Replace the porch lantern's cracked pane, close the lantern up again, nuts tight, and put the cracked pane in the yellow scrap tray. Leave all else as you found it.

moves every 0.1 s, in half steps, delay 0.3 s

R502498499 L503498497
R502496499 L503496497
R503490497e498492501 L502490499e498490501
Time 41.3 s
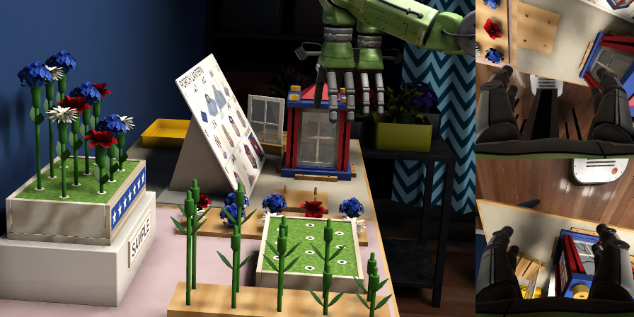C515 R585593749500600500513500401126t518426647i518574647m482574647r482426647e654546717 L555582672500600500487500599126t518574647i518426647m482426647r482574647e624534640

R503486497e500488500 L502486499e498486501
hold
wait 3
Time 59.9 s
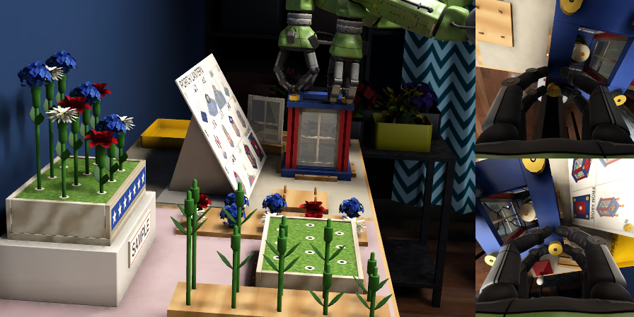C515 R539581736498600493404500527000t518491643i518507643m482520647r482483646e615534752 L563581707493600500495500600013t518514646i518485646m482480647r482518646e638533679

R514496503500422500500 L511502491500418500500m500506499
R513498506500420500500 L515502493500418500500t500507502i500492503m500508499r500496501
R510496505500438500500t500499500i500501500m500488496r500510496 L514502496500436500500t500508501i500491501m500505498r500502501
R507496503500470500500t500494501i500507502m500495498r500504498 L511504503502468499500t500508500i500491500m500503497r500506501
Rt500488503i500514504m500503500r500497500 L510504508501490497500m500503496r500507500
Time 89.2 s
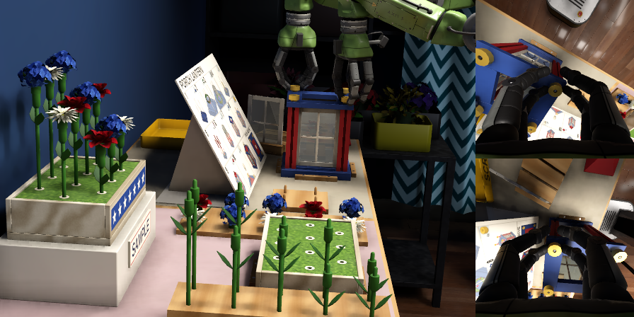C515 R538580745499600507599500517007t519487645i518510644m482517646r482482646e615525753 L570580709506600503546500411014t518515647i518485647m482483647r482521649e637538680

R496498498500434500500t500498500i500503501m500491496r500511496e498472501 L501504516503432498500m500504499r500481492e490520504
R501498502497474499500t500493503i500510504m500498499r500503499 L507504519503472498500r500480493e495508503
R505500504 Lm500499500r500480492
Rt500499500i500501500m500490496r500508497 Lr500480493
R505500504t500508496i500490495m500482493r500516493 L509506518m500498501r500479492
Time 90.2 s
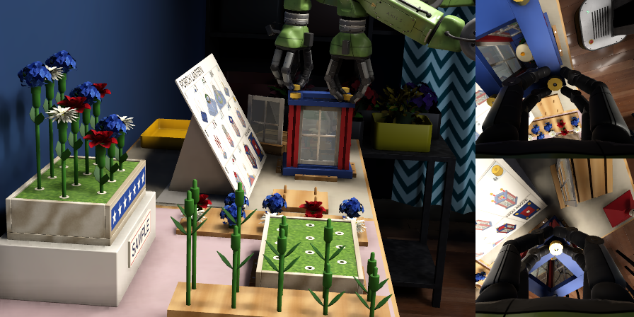C515 R536580743495600505567499575000t519492643i518504641m482519646r482485645e615521753 L568580709502600504591500459014t518515647i518485647m482488645r482519647e635541680

L502496503i500491500m500478502r500495495
Rt500501499i500498499m500488496r500509496 L503492501m500478503r500497496
Rt500509496i500488494m500482493r500519492 L501494497m500492501r500503500
Lm500504500r500506502
R504498502501500502500t500500499i500499499m500490496r500512495 Lm500508499r500509503
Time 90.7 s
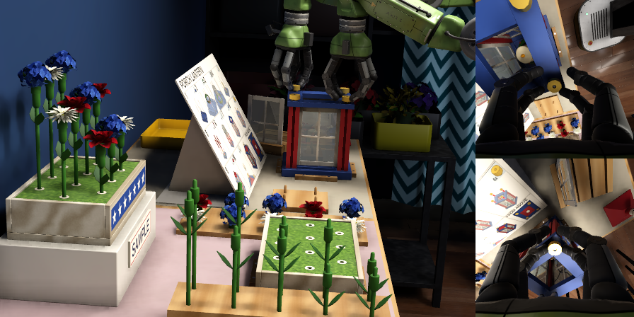C515 R536580743496600504567500574010t519486645i518512645m482518646r482482646e615521753 L568580709503600506591500460036t518526647i518474647m482471647r482515643e636540680

Rt500488503i500513504m500502500r500500499 L506498501r500509503
Rt500483504i500521506m500509501r500492501 L506498506m500503500r500507502
Rm500510502r500491501 L506500510499500498500
Rm500508501r500492501 L507500512
Rr500497500 L507500512
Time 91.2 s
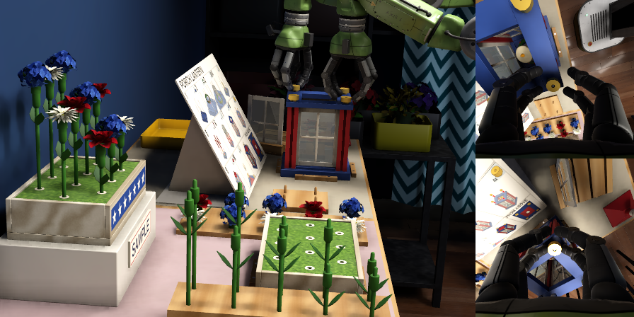C515 R536580743495600505567500574009t519485644i518511643m482518645r482481646e616522753 L568579709503600506592500460038t518527647i518473647m482472646r482524646e636540679

Ri500502500m500501500 L506498506
hold
hold
hold
hold
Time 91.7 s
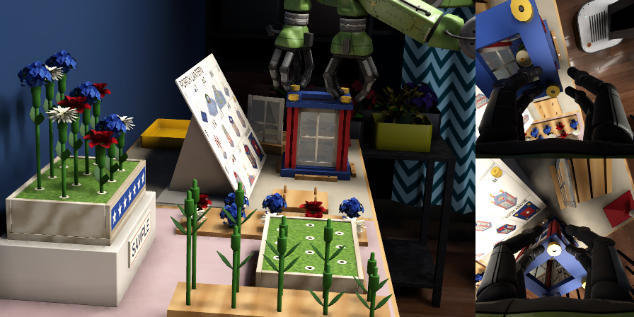C515 R536580744495600505567500574035t519474647i518526647m482527647r482474647e616522753 L569579712504600506592499460038t518527647i518473647m482473647r482526646e636540680

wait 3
R504498500
hold
hold
R503496498500502500500t500501500i500499500m500499500 L503498501502502499500t500499500i500501500m500501500
R504490500500512500500t500502500i500497500m500498500r500502500 L500494500503510501500i500502500m500502500r500499500
R506484501500526500500t500505498i500492498m500492498r500507498 L501490497501526502500t500495499i500507498m500507498r500494499
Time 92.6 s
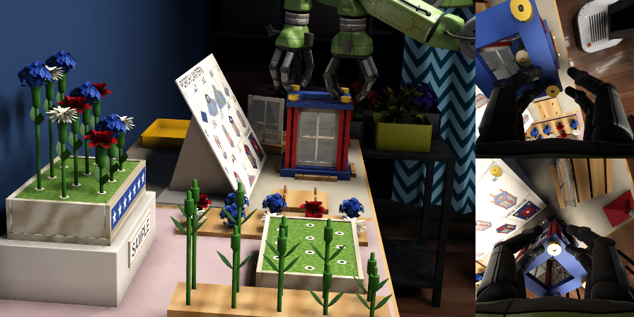C515 R536580743495600505567500574035t519474647i518526647m482527647r482474647e616522753 L570579711504600506592499460038t518527647i518473647m482473647r482526646e636540680

R509486504500562500500t500501500i500499500m500499500r500501500 L506492494501562502500t500498500i500502500m500502500r500499500
R515494505500596500500t500504499i500495499m500494499r500505499 L511496491500598500500t500498500i500503500m500503500r500498500
R519498505500612500500t500499501i500502501m500501501r500499501 L512498485498614501500t500495499i500507499m500507499r500494499
R518500503500616500500 L509498485500616500500t500499500i500501500m500501500r500499500
R519498500500616500500 L507500484500616500500
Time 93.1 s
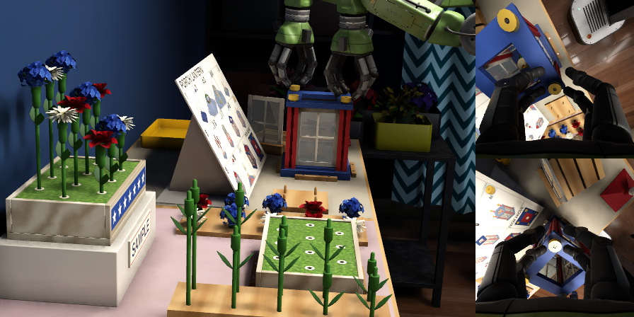C515 R537578744497600506588500547028t519478646i518522646m482522646r482477646e616522753 L570578711505600506573500432031t518524646i518477646m482477646r482524646e636538680

R518498496502616499500 L502498485500614500500r500502501
R516500492500616500500 L501500486500616500500
R514498489500614500500 L496498486500616500500
R513498487500614500500 L494498487498616501500
R509498485500616500500 L491498489498616501500e503476501
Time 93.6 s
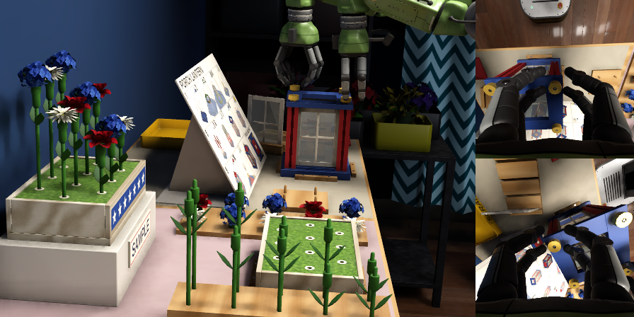C515 R542578744504600506583500445029t519477647i518523647m482523647r482477646e615525752 L571578706508600498475500403028t518522646i518478646m482478646r482522646e637530679

R507500484500616500500e496508500 L490500492500614500500e500486500
R502498485500616500500e494508501 L488498496500614500500
R501498486498614501500e494502501 L485498498500616500500e498504501
R496498486498616501500e499496503 L485498502500616500500e498510501
R493498488500616500500e498492501 L487498506501616502500e500506500
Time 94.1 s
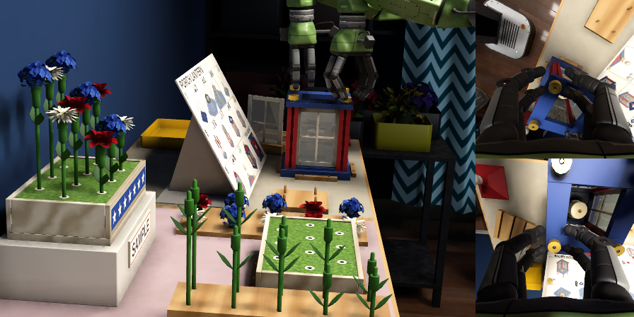C515 R544578740507600500491500400029t519477647i518523647m482523647r482477646e615528752 L568578703502600493403501477028t518523646i518478646m482478646r482523647e638525679

R491498489500616500500e496492500 L491500508500616500500e500506500
R489498493498616501500e497496499 L492498510500614500500e498504501
R489500497498612501500e500500504 L494498513501612502500e498506501
R490506499500596500500e499498503 L497506514501596502500e500510500
R493512500500574500500t500503500i500497500m500497500r500503500 L499512510500572500500t500498500i500502500m500502500r500497500e498508501
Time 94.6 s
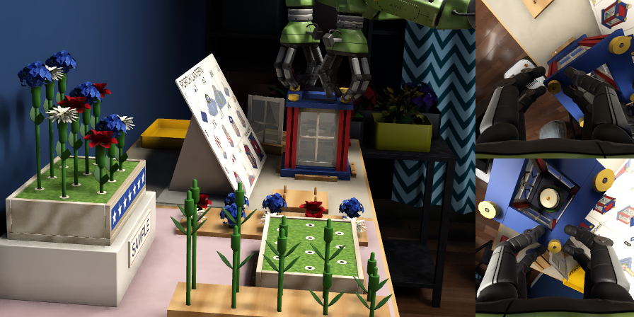C515 R541578736503600494408500461029t519477647i518523647m482523647r482477646e615528752 L564578705495600495434501575028t518523646i518478646m482478646r482523647e638526679

R497508499500540500500t500505500i500495500m500495500r500505500 L500510504500540500500t500496500i500504500m500504500r500495500
Rt500505500i500494500m500495500 Lt500496500
R503496501499502503500t500505500i500494500m500495500r500505500 Lt500496500i500504500m500504500r500495500
Rt500501499i500498499m500497499r500502499 L504498500t500496500i500504500m500499500r500496500
R504498502500500500500t500503498i500494497m500493497r500506497 Lt500498499i500504499m500504499r500496499
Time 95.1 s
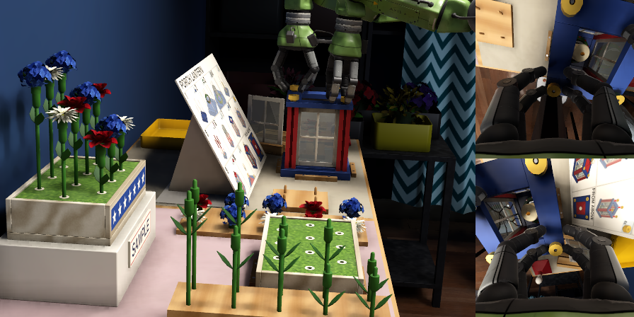C515 R538580736499600493403500525023t519481647i518520647m482520647r482480647e615529752 L562580707493600500494500600024t518520646i518480646m482480646r482520647e638528679

Rt500506497i500490496m500487495r500511496 Lt500496498i500508497m500510497r500491496
R503498501t500507498i500490496m500486495r500512496 Lt500494497i500510496m500514495r500487495
R504498500500494500500 L503498498500496500500r500488495
R509498499500468500500m500487495 L504498495500468500500
R513498499500438500500 L505498492500438500500
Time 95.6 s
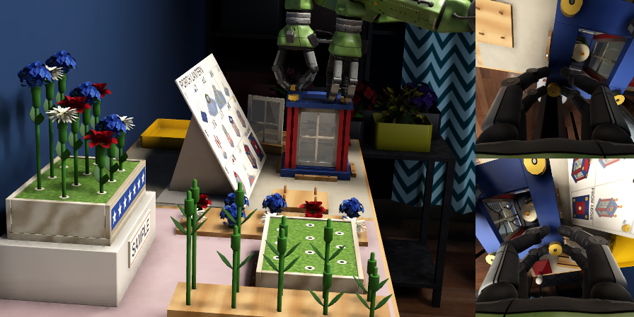C515 R538580736498600493403500526004t519488644i518508643m482518646r482483646e615529752 L562580707493600500494500600008t518513644i518489644m482482646r482516646e639528679

R514498501500424500500 L508498490500424500500
R515496502500420500500 L508498490500420500500
R515496505500420500500 L511498491498420501500
R512498504500426500500 L510496494498426501500
R509498504500454500500 L510498496500454500500
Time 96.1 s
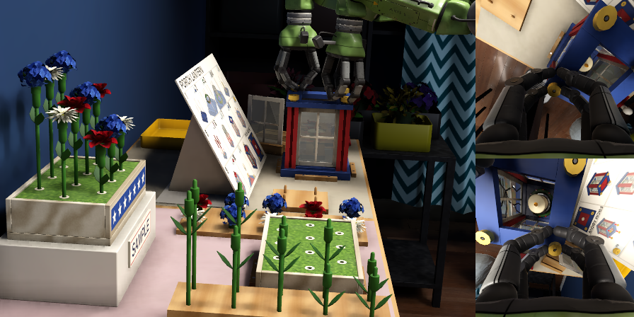C515 R540580736502600493402500480000t519490644i518506642m482517646r482483646e615528752 L563580705494600497450500587001t518510643i518494642m482482646r482517646e638529679

hold
L503498501500498500500
hold
hold
R508498505500452500500 L511498498500454500500
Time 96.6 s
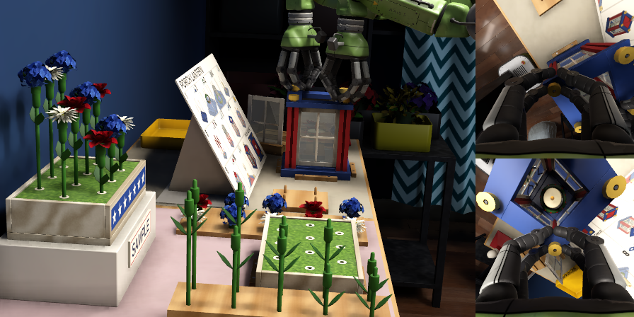C515 R542580736504600494419500441000t519490644i518506642m482517646r482483646e615526753 L564580704496600494419500558000t518510643i518494642m482482646r482517646e638531679

R512498512500404500500 L516498495500406500500
R511496514498386501500 L518498498500386500500
R509496515498384501500 L519498500500384500500
R505498516500384500500 L519498505500384500500
R501498516501386502500e494488499 L517498508502386499500e494506501
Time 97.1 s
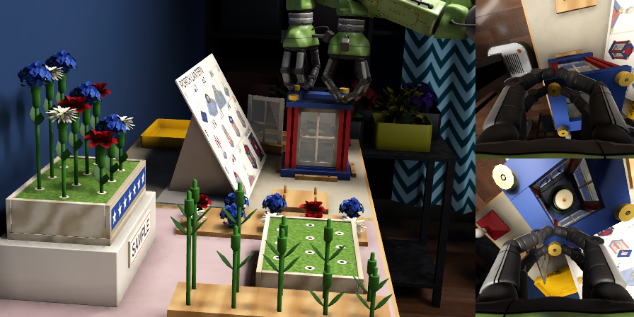C515 R543580738507600497452500412000t519490644i518506642m482517646r482482646e615525753 L566580703499600492402500517000t518510643i518494642m482482646r482517646e638532679

R497496514501386502500e497500499 L516498511502386499500m500511496e496496500
R494496513500384500500e496502498 L513498513500386500500e496494500
R492496510500384500500e494500499 L509498515500386500500e496494500
R489498509500384500500 L508498516500386500500e496500500
R487498506500384500500 L503498517500386500500e496508500
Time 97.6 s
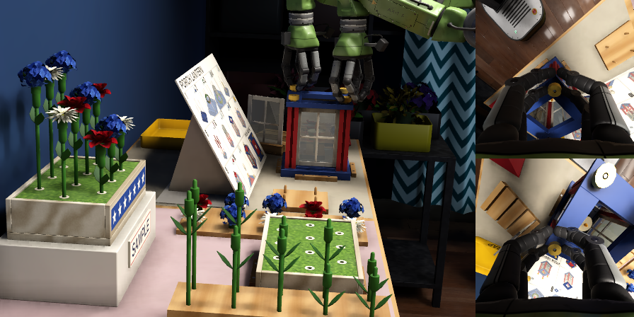C515 R543580742506600504554500416000t519490644i518506642m482517646r482482646e616522753 L570580705506600495438500421000t518510643i518494642m482483646r482517646e637534679

R487496501500386500500e497470499 L499498517501386502500e496510500
R486496497498384501500e500482500 L496498517501384502500e492516502
R487498494498384501500e500494500 L494498513501384502500e494518501
R489498493500386500500e500496500 L491498512503386501500e494516499
R491498489500386500500 L489498509503386501500
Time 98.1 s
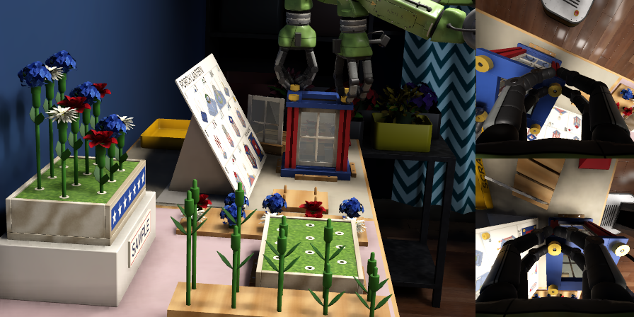C515 R539580745500600507600499508000t519490644i518506642m482517646r482482646e615519753 L571580709507600502539499408000t518510643i518494642m482483646r482518646e637535680

R494498487500384500500e500502500 L487496506500384500500e494514501
R496498486498392501500 L488498503500392500500i500499500
R499498491498434501500t500497500i500504501m500492497r500507497 L494498501500434500500t500503501i500496501m500506498r500491497
R502498496500476500500t500491502i500511503m500499499r500500499 L500498500501476502500t500509503i500489504m500499500r500499500
Rt500488503i500516505m500505501r500494501 Lt500512503i500485504m500495501r500505500
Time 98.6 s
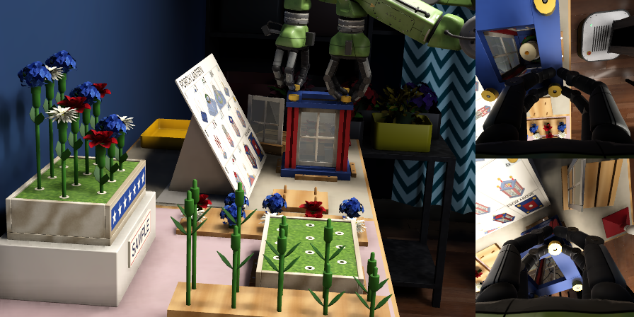C515 R535580742494600503541499591000t519490644i518506642m482517646r482483646e616518752 L567580712501600507599499490000t518510643i518494642m482483646r482518646e636540680

Rt500490502i500514503m500505500r500494501 L503498501500500500500i500487503m500494501r500506500
Ri500508502m500505500r500494501 Lt500505501m500495501r500506500
Rm500502500r500498500 Lm500498500r500503500
R504496502 L502496499500502500500r500500501
R504490502499510503500i500501500 L504490500500510500500r500499500
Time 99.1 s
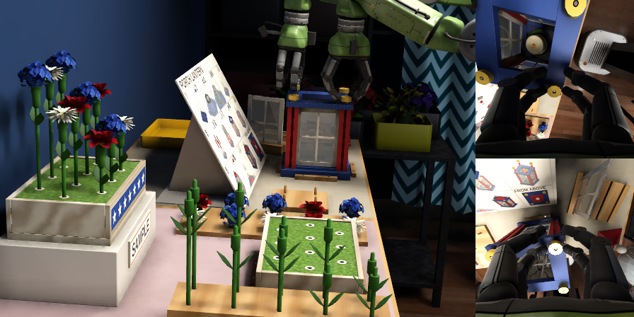C515 R535580741494600502522500598028t519478646i518522646m482523646r482478646e616517752 L567580712500600508600500510028t518522646i518478646m482477647r482523646e635541680

R503484505499528503500 L507484500498526501500
R508488509500564500500 L512488497498564501500
R511496514500598500500 L516496495500600500500
R513498513500614500500 L516500492500614500500
R515498509500618500500 L515498491500618500500
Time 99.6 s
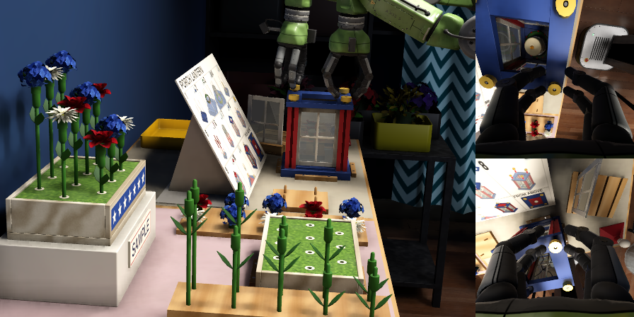C515 R535578742493600502537500593029t519477646i518523647m482523646r482477646e616518753 L567578712500600507600500494029t518523647i518477646m482477646r482523646e635540680

R518498506500618500500 L514498489500618500500
R520500502500618500500 L510498487500618500500
R519498500500618500500 L507500484500618500500
R520498497500618500500 L504498483498618501500
R517498494500618500500 L501498483498618501500
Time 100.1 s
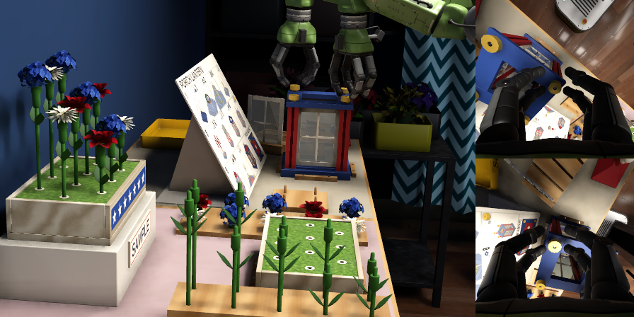C515 R539578744499600507600501502030t519477646i518523647m482523646r482477646e616522753 L571578709507600503533501406029t518523647i518477646m482477646r482523646e637531679

R515498491499618498500 L498500485499618498500
R513498487499618498500e491500501 L493500488499618498500e495488503
R509500485500616500500e496494500 L489498490500616500500e497498502
R507498484500616500500e497492499 L488498491498616501500e498502501
R504498483500618500500e496492500 L489498493500618500500e498506501
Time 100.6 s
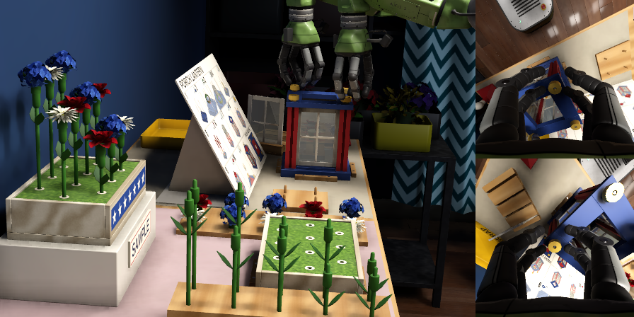C515 R543578743506600504556500417030t519477646i518523647m482523646r482477646e615525753 L570578705506600496439501421029t518523647i518477646m482477646r482523646e638526679

R499498484500618500500e496492500 L487498498500618500500e498504501
R496498486500618500500e496492500 L487498501501618502500e498506501
R493498488498618501500e497496502 L487498506501618502500e500502500
R491500489498618501500e500500504 L489500509500618500500e498504501
R489498493500618500500e500500500 L491498512498618501500e498502501
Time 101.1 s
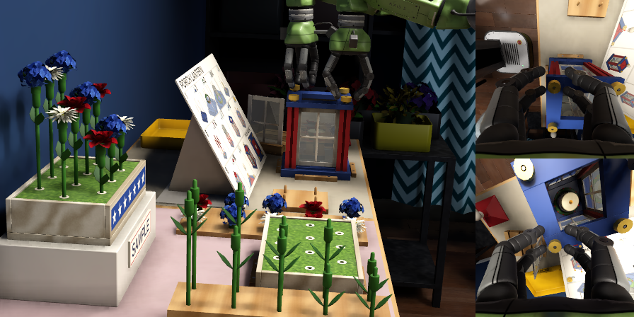C515 R543578738507600497452501412030t519477646i518523647m482523646r482477646e615524752 L566578703499600493402501518029t518523647i518477646m482477646r482523646e638526679

R488500496500614500500e496498500 L494500513500614500500e498506501
R490506499500596500500e498498501 L497506511500596500500e497506499
R494512501500574500500t500502500i500497500m500498500r500502500 L499512510501572502500t500497500i500502500m500502500r500498500
R498508501501542502500t500504500i500495500m500495500r500504500 L500510504501540502500t500495500i500505500m500505500r500496500
Ri500495500r500504500 L503502501500514500500t500495500r500496500
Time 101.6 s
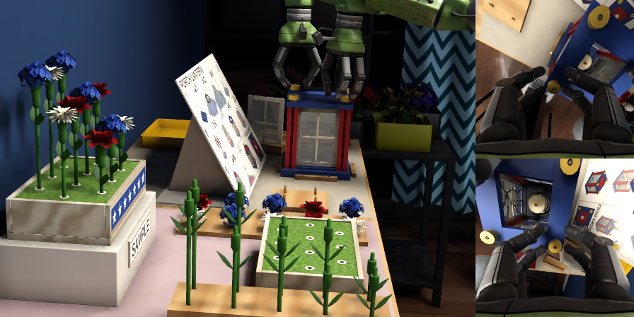C515 R539578736501600493400501500030t519477646i518523647m482523646r482477646e615523753 L563578706494600497469500595029t518523647i518477646m482477646r482523646e638527679

Rt500504500i500495500m500495500r500504500 Lt500495500i500505500m500505500r500496500
R503498501498500501500t500504500i500496500m500495500r500504500 L503498501i500504500m500501500r500496500
Rt500499500i500499500m500499500r500501500 Lt500498499i500502499m500503499r500498499
R504500500500492500500t500502499i500495498m500494498r500505498 L502498499500492500500t500496498i500506498m500508497r500493498
R511500498500452500500t500505498i500491496m500489496r500510496 L505498492500452500500t500493497i500510496m500513495r500489496
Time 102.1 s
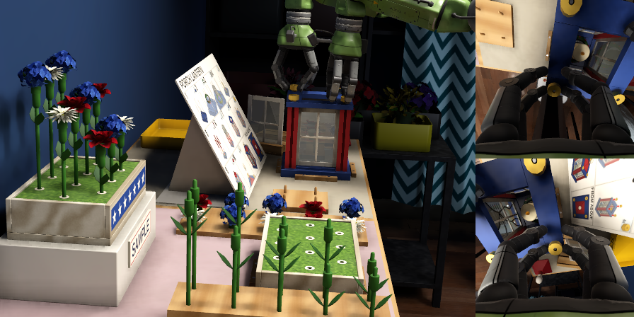C515 R538580736498600493403500526019t519482646i518517647m482519647r482481646e616525753 L562580707493600499494500600018t518516647i518482646m482481647r482519646e638528679

R516498499500408500500t500508497i500489495m500487494r500512495 L507498489501408502500i500510496m500514495r500488496
R518498503500388500500t500505498i500492497m500487495 L510498487501388502500
R519498507500386500500 L513498487500384500500
R518496510500384500500m500488496 L515498491500384500500i500501500
R515496512500384500500r500511496 L517498494500384500500
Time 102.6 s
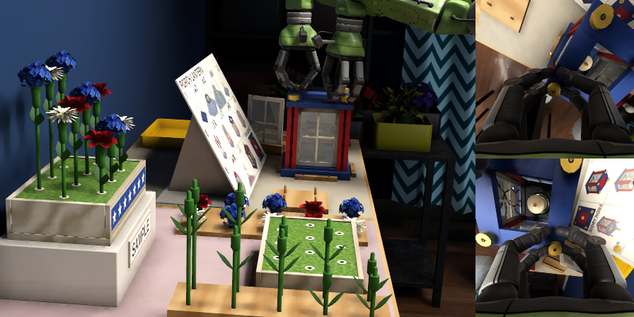C515 R540580736501600493402500480003t519488644i518507643m482517646r482483646e616524753 L563580705494600497451500587000t518509644i518493643m482482646r482516646e638529679

R513498513500384500500 L520498497500384500500
R509498515500384500500 L519498500499386498500
R505496516500384500500 L519498505499384498500
R503496517500384500500e494486499 L517498508500384500500e492506502
R498498515501384502500e497498499 L516498511500386500500e496498500
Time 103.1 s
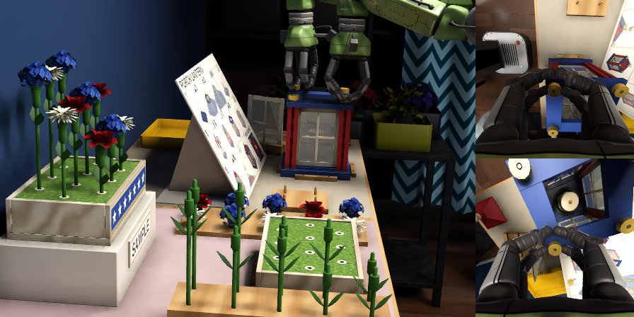C515 R543580739507600497471500404000t519489643i518505642m482517646r482483646e616518753 L567580703500600493400500497000t518509644i518494642m482482646r482517646e638533679

R495498515501384502500e496504498 L513498513500386500500e496492500
R493498511500384500500e497504499 L509498515502384499500e496494500
R490498511500384500500 L508498516503384501500e496500500
R488498507501384502500r500512496 L503498517500384500500e496506500
R488496503501384502500 L499498517500384500500e494508501
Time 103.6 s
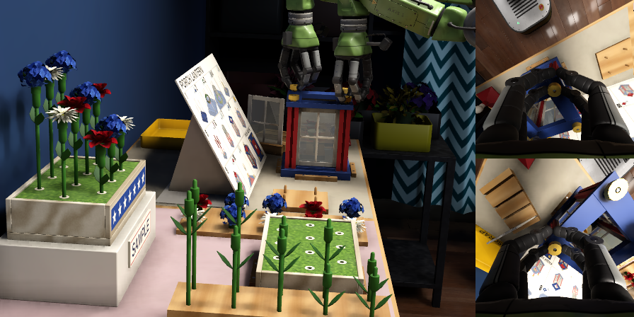C515 R542580744505600505578500437000t519489643i518505642m482517646r482482646e616516753 L571580706507600497465500406000t518509644i518494642m482483646r482517646e637534679

R487498498500384500500 L496498517500384500500e494514501
R486498497500386500500 L492498514501384502500e492520502
R489498493500384500500 L491498512501384502500
R491498489500384500500 L489498509500386500500
R493498488500384500500 L487498506500386500500e490520504
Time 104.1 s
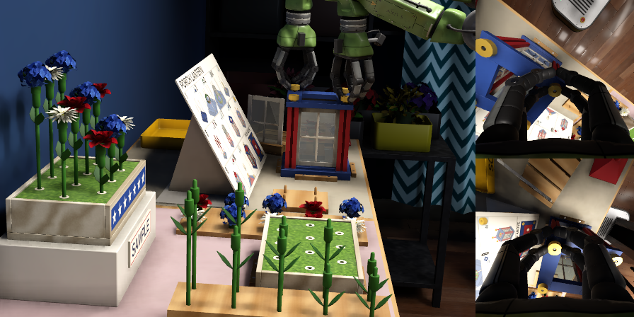C515 R538580744498600507596500529000t519489643i518505642m482517646r482482646e616513753 L570580710506600504558500418000t518509644i518494642m482483646r482518646e636536680

R496498486498392501500e496492500 L488498503501392502500m500511496e494518501
R499496491498432501500t500497501i500504501m500493497r500508497 L494498501501432502500t500503501i500496501m500507497r500492497
Rt500492503i500512504m500500499r500500499 L500498500501474502500t500509502i500489503m500499499r500499499
Rt500489503i500517504m500505500r500495501 Lt500513503i500484504m500494500r500505500
R504498500500500500500t500491502i500514503m500505500r500494501 L503498501500500500500t500511502
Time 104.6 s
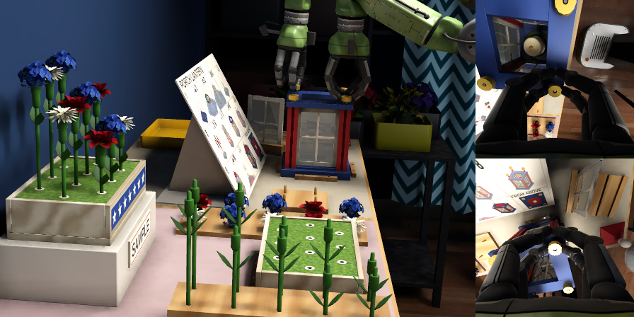C515 R535580741493600502523500597001t519489643i518505642m482517646r482483646e616510753 L566580712499600507600500508000t518509644i518493642m482483646r482518646e635543680

Rm500505501r500495501 Lm500495501r500505501
Ri500504501m500502501 Lm500498501r500502501
R503498501500502500500r500499500 L502498499500502500500r500501500
R502490503500512500500e498512501 L504492500500512500500i500499500
R504484507500528500500e498524501 L506484499500528500500
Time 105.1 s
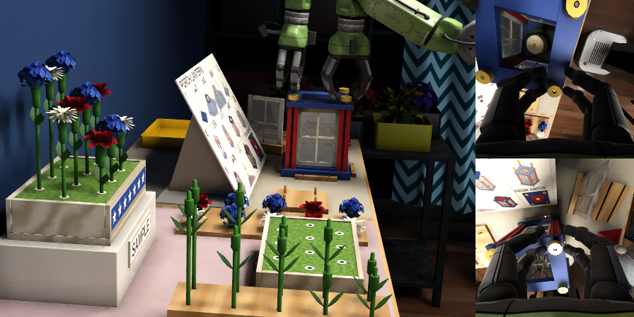C515 R535580741493600501522500598028t519478646i518522646m482523647r482477647e616510753 L566580712499600507599500511028t518523647i518478646m482477647r482523647e635543680

R508490509500564500500e497542499 L512488497500564500500
R512496512500598500500e496544498 L517494497500598500500
R516500511500614500500 L517500494500614500500
R515498509500616500500 L516498492500618500500
R519500507502618499500 L514500489498618501500
